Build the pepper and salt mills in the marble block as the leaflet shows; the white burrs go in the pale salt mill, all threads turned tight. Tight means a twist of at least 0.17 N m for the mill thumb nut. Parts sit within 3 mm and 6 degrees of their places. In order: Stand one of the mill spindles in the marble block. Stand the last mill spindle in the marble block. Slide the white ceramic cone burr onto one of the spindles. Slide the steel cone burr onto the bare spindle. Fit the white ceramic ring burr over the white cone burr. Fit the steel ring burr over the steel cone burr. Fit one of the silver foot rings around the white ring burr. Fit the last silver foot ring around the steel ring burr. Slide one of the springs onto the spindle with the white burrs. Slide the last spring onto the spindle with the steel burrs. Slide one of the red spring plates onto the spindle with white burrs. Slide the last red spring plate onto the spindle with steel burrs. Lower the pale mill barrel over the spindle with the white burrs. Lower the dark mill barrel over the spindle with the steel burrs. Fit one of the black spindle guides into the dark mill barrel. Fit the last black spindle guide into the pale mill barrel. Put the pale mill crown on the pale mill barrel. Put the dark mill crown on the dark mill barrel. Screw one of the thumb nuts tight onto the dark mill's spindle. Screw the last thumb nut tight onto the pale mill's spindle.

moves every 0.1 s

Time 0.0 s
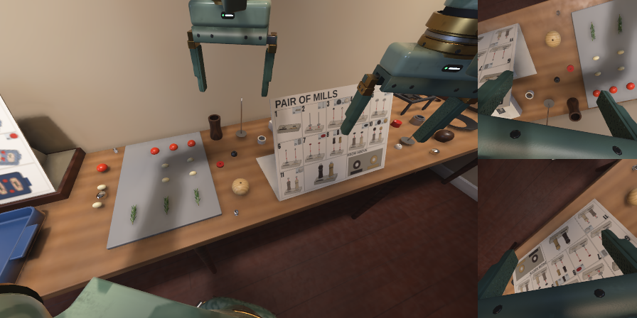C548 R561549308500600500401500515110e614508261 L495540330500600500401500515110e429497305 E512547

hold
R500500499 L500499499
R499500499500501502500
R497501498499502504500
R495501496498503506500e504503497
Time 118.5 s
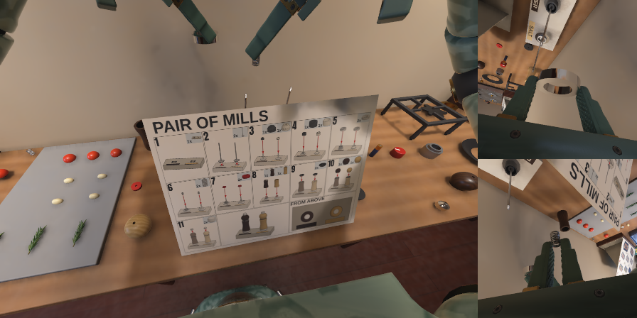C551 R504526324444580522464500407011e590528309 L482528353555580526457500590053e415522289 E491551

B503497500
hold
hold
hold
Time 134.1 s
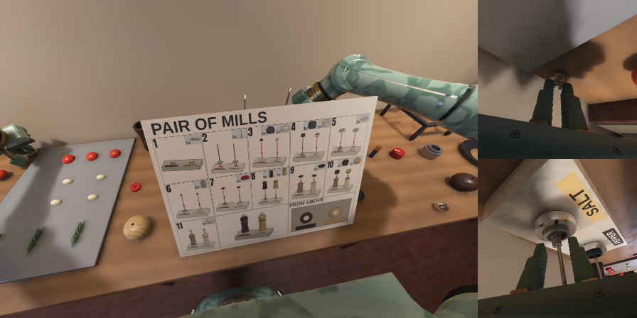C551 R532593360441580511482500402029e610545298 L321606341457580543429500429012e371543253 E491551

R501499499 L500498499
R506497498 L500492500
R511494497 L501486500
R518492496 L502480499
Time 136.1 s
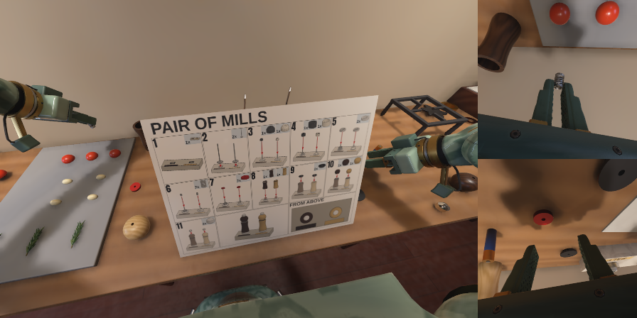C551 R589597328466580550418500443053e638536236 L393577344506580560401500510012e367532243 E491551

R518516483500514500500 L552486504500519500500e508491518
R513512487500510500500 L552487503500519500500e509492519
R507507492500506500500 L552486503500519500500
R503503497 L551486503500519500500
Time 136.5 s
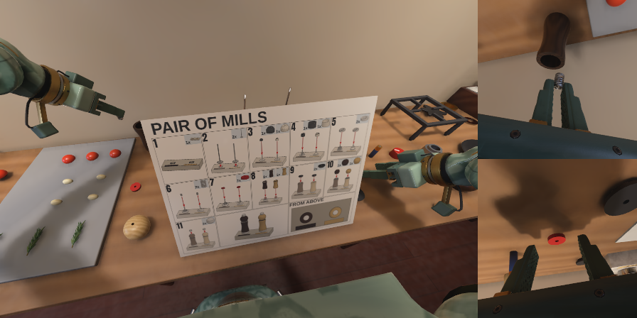C551 R595603322474579555410500457053e637535230 L419571347524580555409499541012e370529251 E491551

R501501499500501500500 L551486503500519499500
L551486502500518499500
L551486502500518500500
R501499500 L551486502500518500500
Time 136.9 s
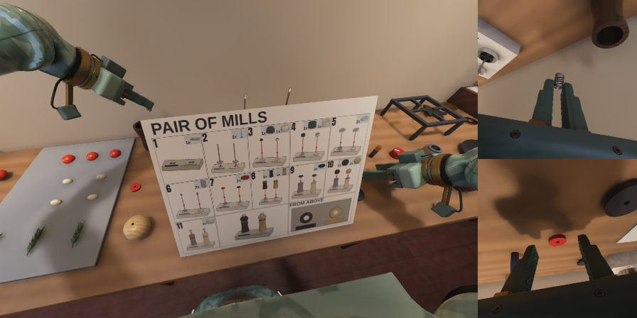C551 R595603322474580555409500458053e637535230 L441565348539580546424500565012e377527262 E491551

L551486502500519500500
L550487502500519500500e525494526
L550487501500518499500e528493526
L550486501500518499500
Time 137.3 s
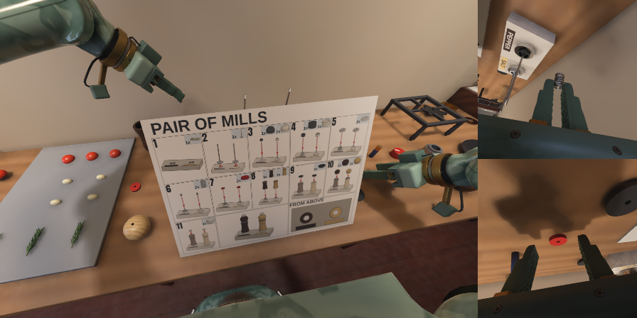C551 R595603322474580555409500458053e637535229 L463559349550580533445500583012e388524274 E491551

L551486501501518500500
L551488501501518500500
L551488501500518500500
L550488500500518499500
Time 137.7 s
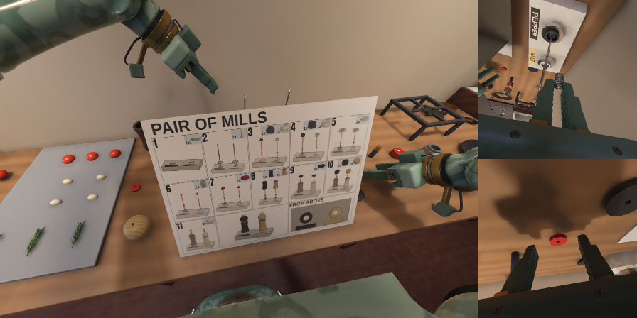C551 R595603322474580555409500458053e637535230 L485554350557580517471500596012e405524286 E491551

L549489500501517500500
L541492500501514500500e541496513
L530496499500510500500
L518502499500506499500
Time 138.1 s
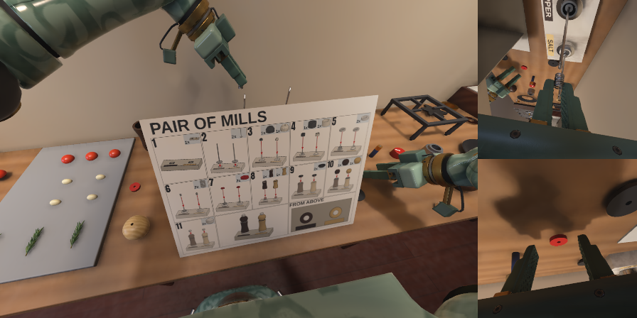C551 R595603322474580555409500457053e637535229 L501551350560580506490500599012e423522292 E491551

L509506500500503499500
hold
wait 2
L500500499
hold
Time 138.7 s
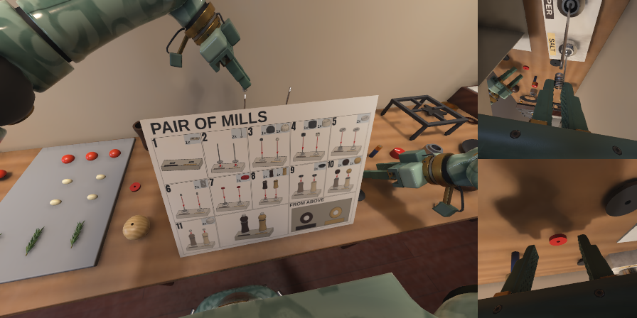C551 R595603322474580555409500457053e637535229 L503553350560580505491500600012e425524293 E491551

L500502500
L499506500
L500508499
L500507499
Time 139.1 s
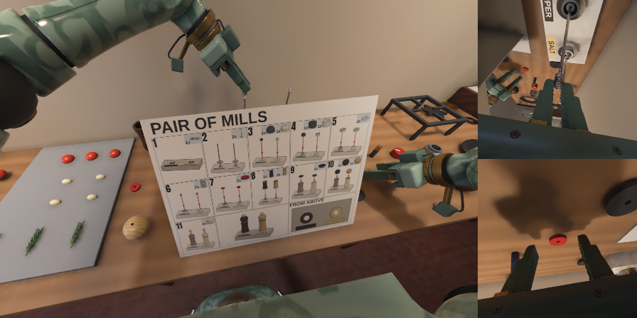C551 R595603322474580555409500457053e637535229 L503555350560580505491500600012e425525293 E491551

L500504500
hold
L500500499
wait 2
R498502503500500500489 L500506500
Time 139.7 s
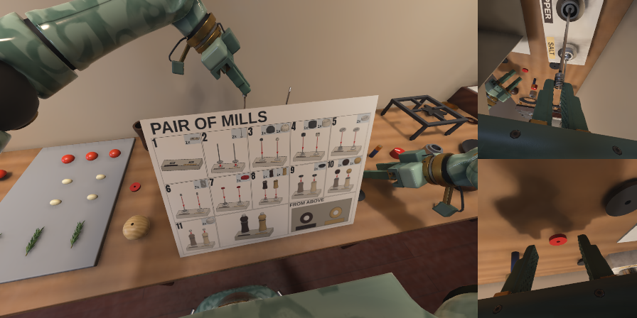C551 R595603322474580555409500457053e637535229 L503556350560580505491500600012e424526293 E491551

R496504508 L500515500
R494507513 L500528500
R493509515 L499539500
R494509513 L499547500e494524500
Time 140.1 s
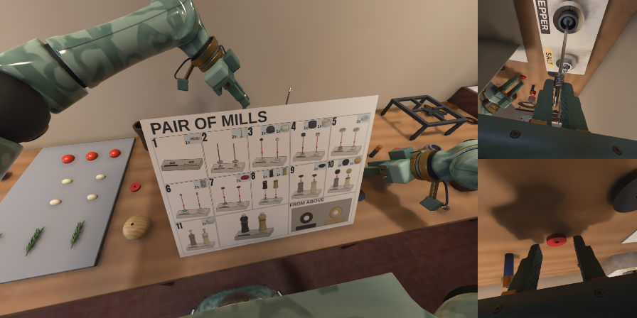C551 R593606327474579555410500457042e638537236 L503568350560580505491500600012e423533294 E491551

R496506509 L500549500
R498502504 L500545499
R499500501500500500460 L500539499
R499500500500500500460 L499528500
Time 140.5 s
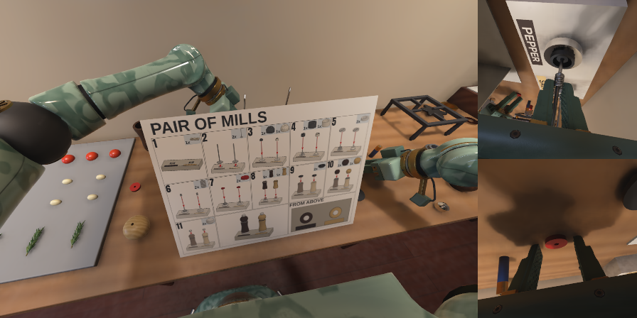C551 R592608330474580555410500457041e638538240 L503588351560580505491501600012e422544294 E491551

R500500499500500500460 L500517500
R500500499 L500507499
hold
hold
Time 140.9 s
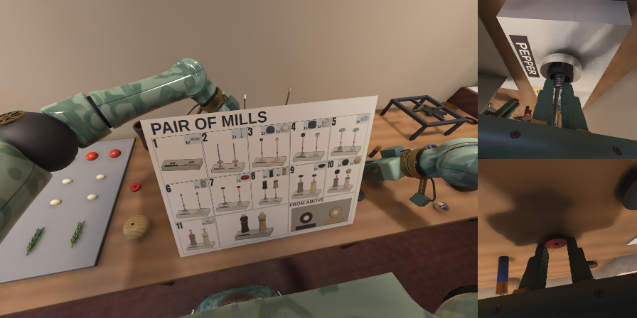C551 R592608330474580555410500457025e638538240 L503593350560580505491500600012e422547294 E491551

hold
hold
hold
L500500500501500500517
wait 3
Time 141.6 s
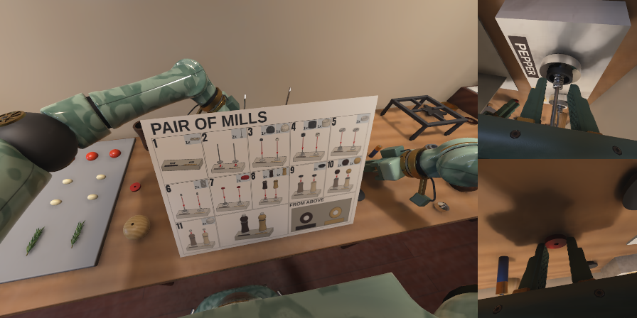C551 R592608330474580555410500457025e638538240 L503593351560580506491500600029e422547293 E491551

R500496500 L497497499
R500490500 L491495499
R499480500 L484493498
R497471500500499500500e500501492 L477491497
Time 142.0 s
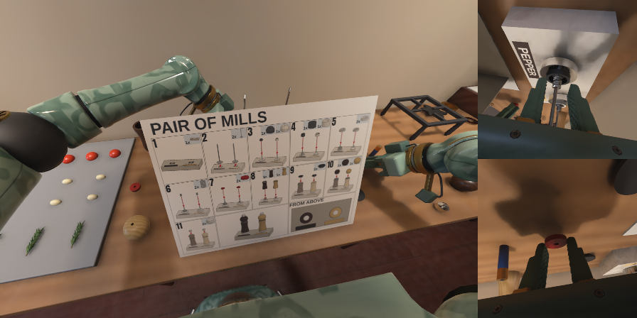C551 R592602330474580555410500457025e638537239 L498591350560580506491499600029e419546293 E491551

R493464503500497500500 L473493495500498500525
R487460507500493500500 L471498491499494500500e469494489
R482457510500491500500 L466502487499491500500
R478454512500489500500 L459504483500489500500
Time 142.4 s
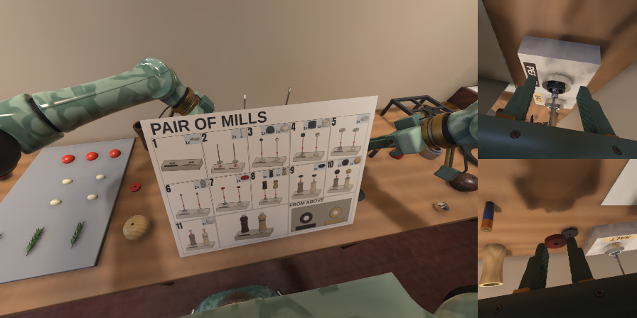C551 R587587333470580552413500450025e638537240 L486590346559580511483500599054e405544287 E491551

R476452513500488500500 L454506480500488500500
R475452513500488500500 L452507478499487500500
R473455515500488500500 L453507478499487500500
R471457517500487500500 L454507477500487500500e462496463
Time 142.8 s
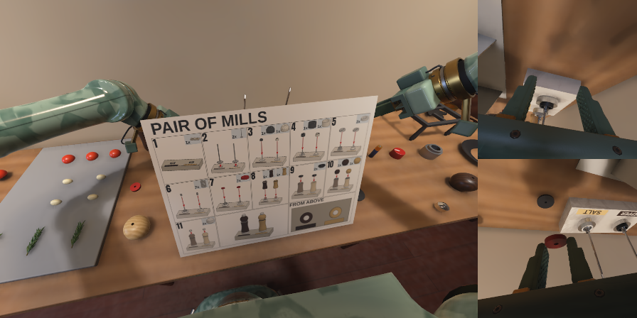C551 R574564340460580544426500433025e636537254 L464593336556580524462500592054e385544273 E491551

R468462519501486500500 L454508475500486500500
R465469519501487500500 L455508473499486500500
R463476516501487500500e482493543 L456508472499486500500
R463480513501486500500e482491536 L457509471499486500500
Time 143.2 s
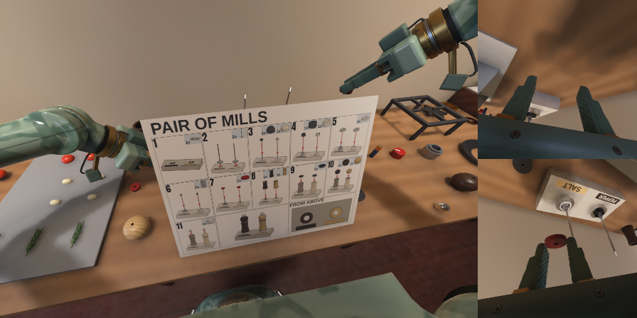C551 R559551347451580535441500419025e630535274 L444596324549580535443500582054e371543254 E491551

R464485512500484500500 L458509470499486500500
R464492513500482500500 L458509469500486500500
R463498517501482500500 L460510470500486500500
R463503519501482500500 L464511472499487500500
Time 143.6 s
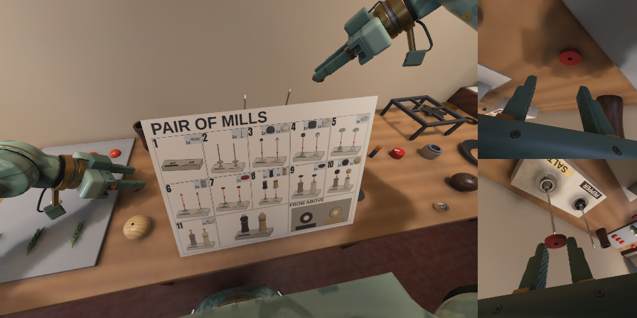C551 R543549354444580521465500406025e619533290 L427601311541579545426500568054e363543231 E491551

R467507518500484500500 L471509478499490500500
R473508515500487500500 L481506485500493501500
R482509510501492501500 L490503492
R491511505501496501500 L496501496500499500500
